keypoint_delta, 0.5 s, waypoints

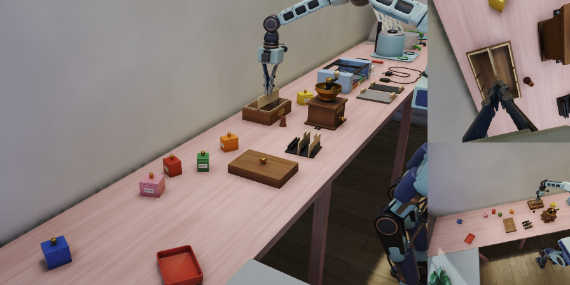R 221 608 1798, -3 100 -4, 81 0 -58, 3. Base. Camera 1504, -1 43 90, 100 3 0

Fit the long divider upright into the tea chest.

R498522498510500504503499509
